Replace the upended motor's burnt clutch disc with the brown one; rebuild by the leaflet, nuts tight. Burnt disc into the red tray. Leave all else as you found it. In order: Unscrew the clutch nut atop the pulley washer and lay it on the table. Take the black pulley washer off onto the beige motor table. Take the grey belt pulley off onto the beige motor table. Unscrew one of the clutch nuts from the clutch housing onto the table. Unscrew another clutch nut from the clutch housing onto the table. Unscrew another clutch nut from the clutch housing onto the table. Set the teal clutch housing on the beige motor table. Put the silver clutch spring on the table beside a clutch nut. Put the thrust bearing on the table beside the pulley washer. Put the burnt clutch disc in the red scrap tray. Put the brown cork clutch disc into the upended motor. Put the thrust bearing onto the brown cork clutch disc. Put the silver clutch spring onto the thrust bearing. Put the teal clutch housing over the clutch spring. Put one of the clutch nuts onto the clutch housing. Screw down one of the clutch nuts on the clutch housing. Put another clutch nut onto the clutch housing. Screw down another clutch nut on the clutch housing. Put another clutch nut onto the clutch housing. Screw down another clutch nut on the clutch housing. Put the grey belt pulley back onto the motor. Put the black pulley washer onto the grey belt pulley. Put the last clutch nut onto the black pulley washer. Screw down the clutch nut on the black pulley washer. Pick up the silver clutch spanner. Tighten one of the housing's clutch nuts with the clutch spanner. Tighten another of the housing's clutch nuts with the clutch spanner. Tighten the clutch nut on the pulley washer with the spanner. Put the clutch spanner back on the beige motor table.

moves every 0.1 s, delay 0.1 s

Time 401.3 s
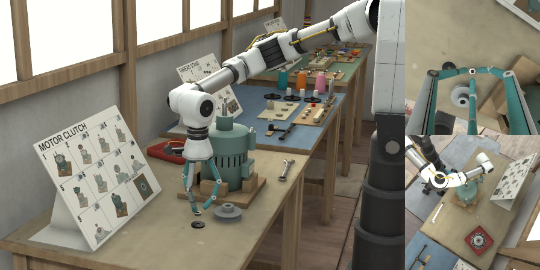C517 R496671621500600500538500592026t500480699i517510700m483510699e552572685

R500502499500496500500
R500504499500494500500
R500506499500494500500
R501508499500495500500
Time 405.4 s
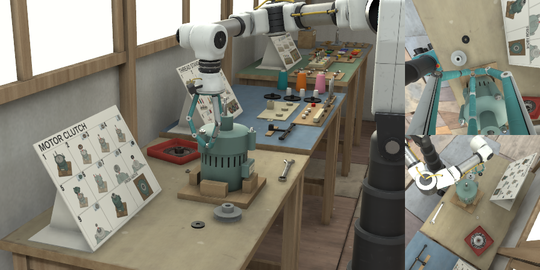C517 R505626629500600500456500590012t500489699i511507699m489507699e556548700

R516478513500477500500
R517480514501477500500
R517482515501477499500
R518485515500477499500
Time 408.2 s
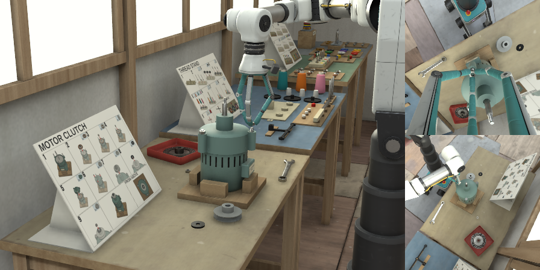C517 R536619658500600500402500479012t500488699i510507699m488506699e594541724

R501501498500487500500
R501502498500484500500
R501503498500485500500
R501504498500487500500e502497501
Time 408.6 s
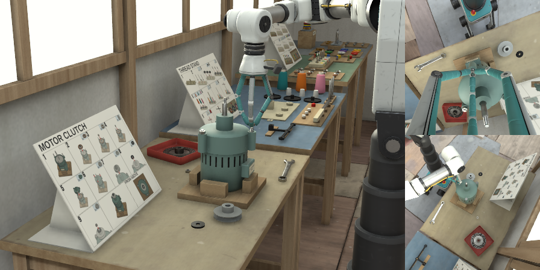C517 R536620658500600500406500467012t500488699i511506699m489507699e594541725

R501506498e502498501
R501507498e503502501
Re503502501
R501503499
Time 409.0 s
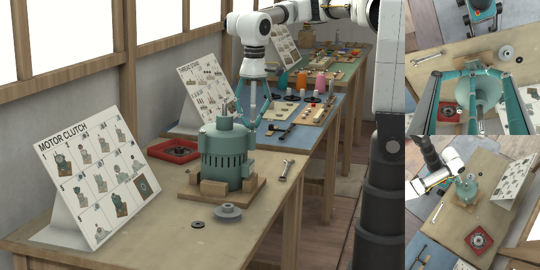C517 R536622658500600500410500456012t500488699i511506699m489507699e594541724

hold
hold
hold
R501499498500505500500
R501499498500514500500
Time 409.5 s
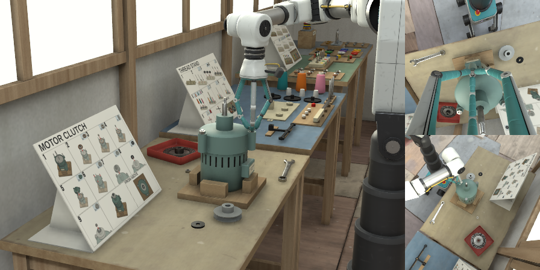C517 R536623658500600500410500456012t500488699i511506699m489507699e594541725

R501499498500532500500
R501500498500550500500
R500500498500562500500
R500499498500567500500
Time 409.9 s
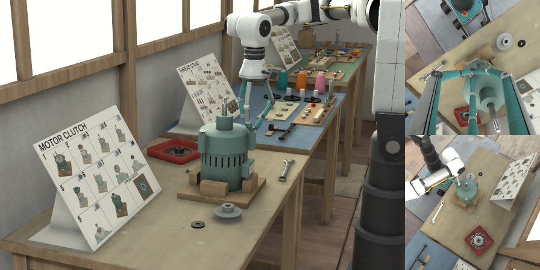C517 R536623658500600500400500498012t500488699i511506699m489507699e594542724

R500499499500568500500e503503500
R500499499500568500500
R501499499500568500500m512491495
R501500499500568500500e504501501
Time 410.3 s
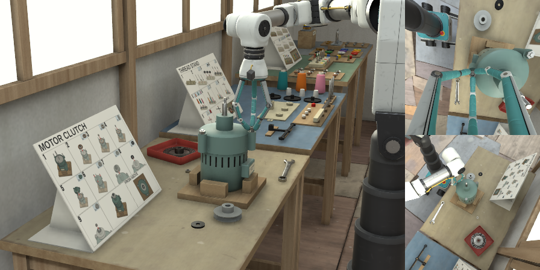C517 R536623658500600500431500572012t500488699i511506699m489507699e594543724

R501500499501568500500
R501499499501568500500
R501499499500568500500
R501500499500568500500
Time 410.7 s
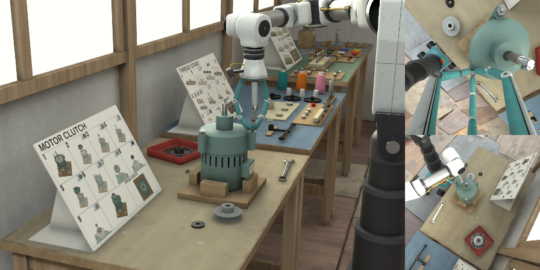C517 R536623658500600500507500600012t500488699i511506699m489507699e594544724

R501500499500568500500
R501500499501568500500e503501501
R501499499500568500500
R501499498500568500500i486494495
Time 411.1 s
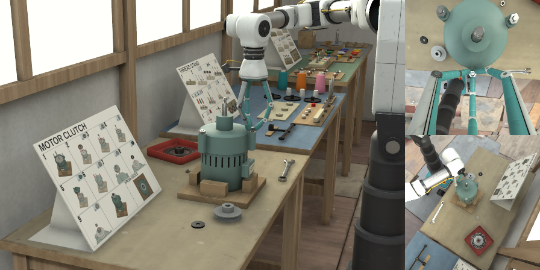C517 R536623658500600500572500569012t500488699i511506699m489507699e594546724

R501500498500568500500
R501500498500568500500
R501499498500568500500e503503500
R501499498500568500500
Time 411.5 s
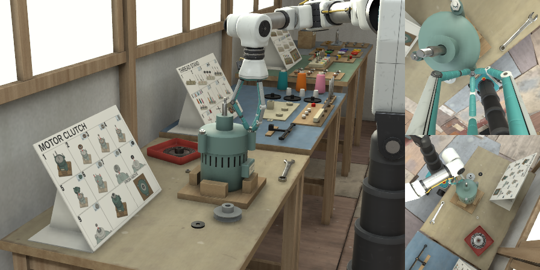C517 R536623658500600499598500483012t500488699i511506699m489507699e595547724

R501499498500568500500
R501500498500568500500e502501500
R500500498500568500500
R500499498500568500500
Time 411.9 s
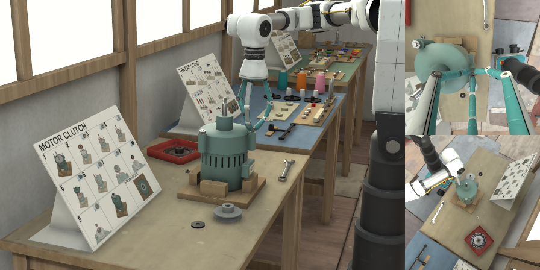C517 R536623658499600500553500415012t500488699i511506699m489507699e595548724

R500499498500569500500
R500499498500565500500
R500500498500545500500
R500499498500523500500
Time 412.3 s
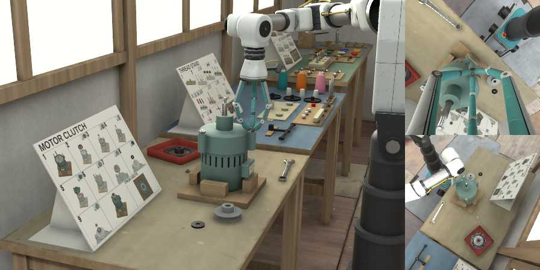C517 R536623658500600500475500403012t500488699i511506699m489506699e595549724

Ri486495495m511491496
hold
hold
R500500499500497500500t500508497i490496496m509494496
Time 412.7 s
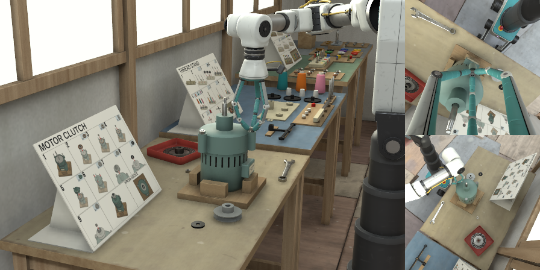C517 R536623658500600500464500407012t500488699i511506699m489506699e595550724

R500500499500494500500t500503499i497498499m503498499
R500500498500485500500t500499500i501500500m500501500
R500500498500474500500t500499500m499501500
R500500499500459500500t500498500i502501500m498501500e503494502
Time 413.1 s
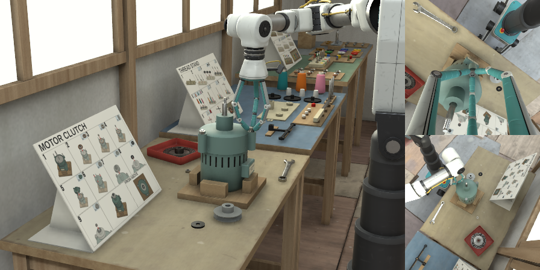C517 R536623658500600500475500403015t500486699i512507699m488506699e595550724

R500499499500447500500t500498500i502501500m498501500
R500499499500440500500t500496500i504502500m496502500
R501499499500437500500t500496500i504502500m497502500
R501499499500437500500m498502500
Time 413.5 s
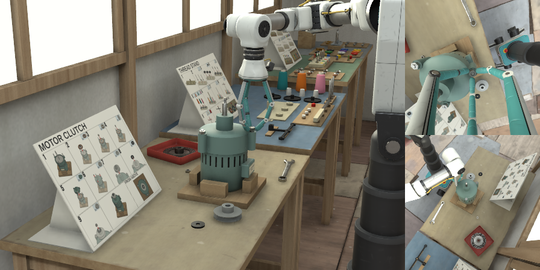C517 R536623658500600500537500407023t500482699i515509699m484508699e595548724

R501499499500437500500e504496502
R501499498500437500500
R501500498500436500500
R501500498500436500500
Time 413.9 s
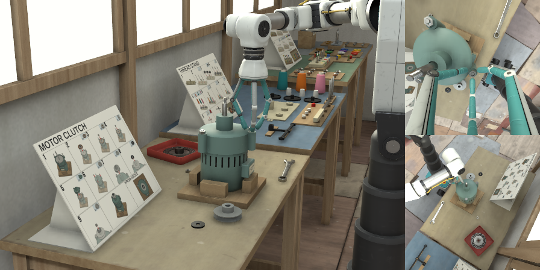C517 R536623658500600500587500451027t500480699i517510699m483510699e595547724

R501499499500436501500e503495501
R501499499500436501500
R501499499500436500500
R501500499500437500500
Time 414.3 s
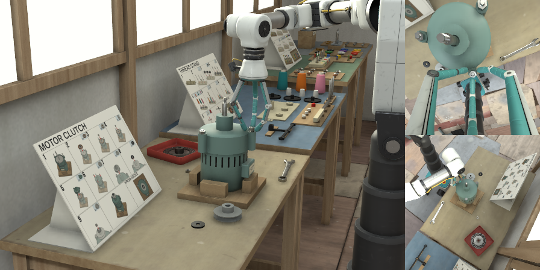C517 R536623658500600500593500537027t500480699i518510699m483510699e594546724

R500499499500437500500e502495501
R500499499500437500500
R500499499500436500500
R501500498500436500500
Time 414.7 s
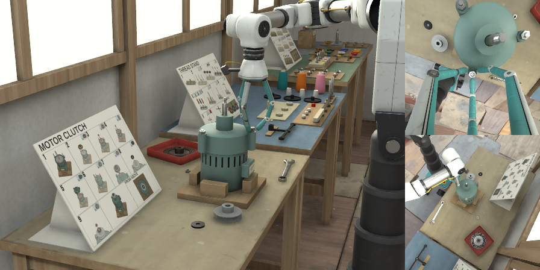C517 R536623658500600500540500592027t500480699i518510699m483510699e594545724

R501500498500436500500
R501499498500437500500e503496502
R501499499500437500500
R500499499500437500500
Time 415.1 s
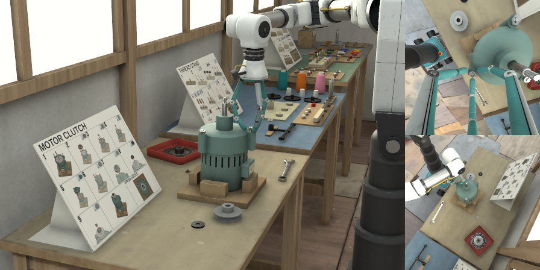C517 R536623658500600500464500593027t500480699i518510699m483510699e594544724

R501500499500436500500
R501499499500436500500e502494501
R501499499500436500500
R500499499500437500500
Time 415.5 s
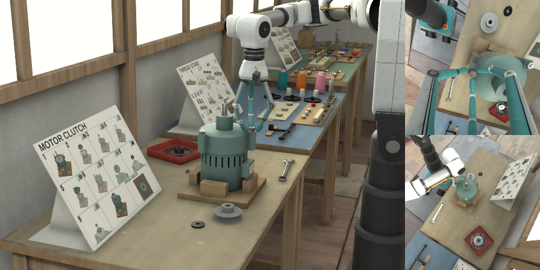C517 R536623658500600500409500541027t500480699i518510699m483510699e594543724

R501500498500440500500
R500499498500458500500
hold
hold
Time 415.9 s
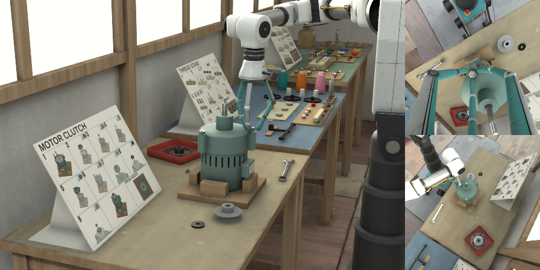C517 R536623658500600500402500481027t500480699i518510699m483510699e594542724

R501499499500499500500
hold
hold
R501500498500502500500t500502500i498499500m502499500
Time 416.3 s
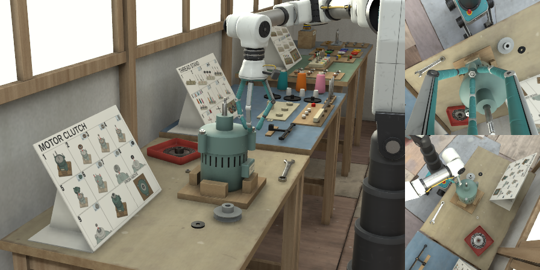C517 R536623658500600500403500476027t500480699i518510699m483510699e594542724

R500500498500506500500t500505500i496498500m504498500
R500500499500515500500
R500499499500526500500t500505500i496498500m504498500
R501499499501540500500t500505500i496498500m504498500
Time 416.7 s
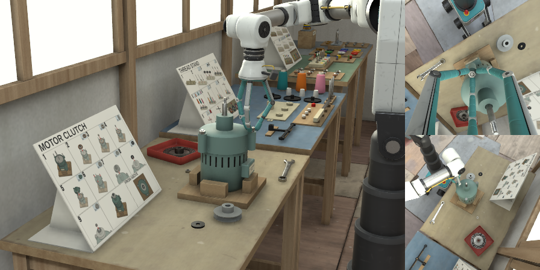C517 R536623658500600500401500483019t500484699i514509699m487508699e594542724

R501499499501552500500t500499500i496498500m504498500e502499501
R501499498500560500500t500501500i500499500m500499500
R500499498500563500500t500506498i495497498m505496498
R501500498500564500500t500511497i490495496m510493496
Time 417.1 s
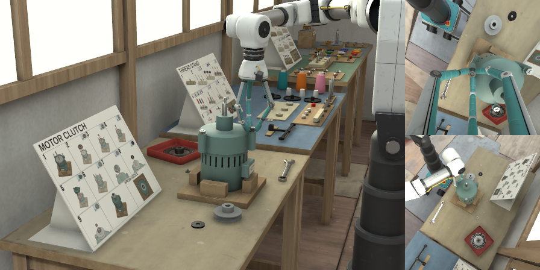C517 R536623658500600500412500548016t500485700i513507700m488508700e593542724

R501500499500564500500t500513496i486493495m514490494
R500499499500564500500i487493495
R500499499500564500500t500511496
R501499499501564500500e503500501
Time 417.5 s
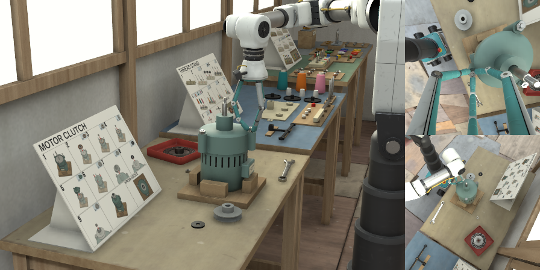C517 R536623658501600500463500593013t500487699i511507699m489507699e594544724

R501499499501564500500
R501499499501563500500
R501499499500563501500
R501499499500564501500
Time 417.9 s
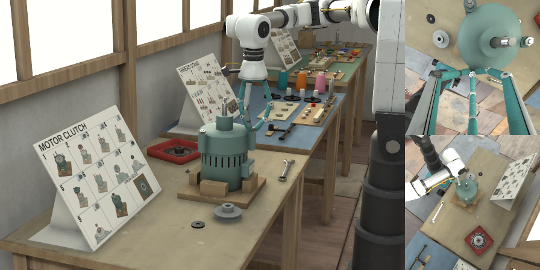C517 R536624658501600500548500588013t500488699i511507699m489507699e594545724

R501499498500564500500
R500499498500564500500e503501501
R500499498500564500500
R501499498500564500500
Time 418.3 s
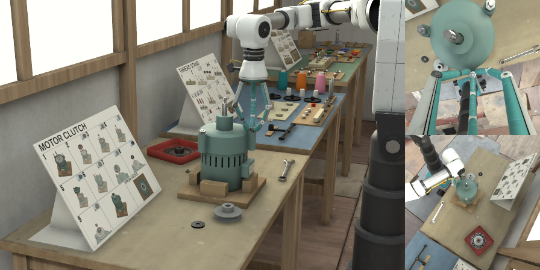C517 R536624658500600499596500528013t500488699i511507699m489508699e595546724

R501499498500564500500t500510497i487493495m513489494
R501499498500563500500
R500499498500563500500e503502501
R500499498500564500500
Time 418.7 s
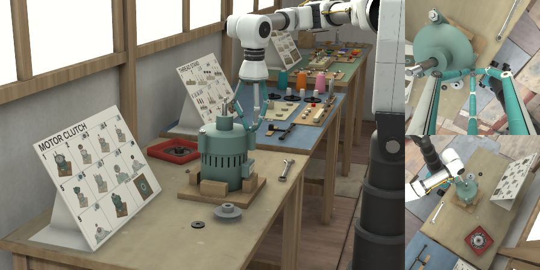C517 R536624658500600500588500453013t500487699i511507699m489507699e595548724

R500499498500564500500
R500499498500564500500
R500499498500564500500e504503501
R500499499500564500500
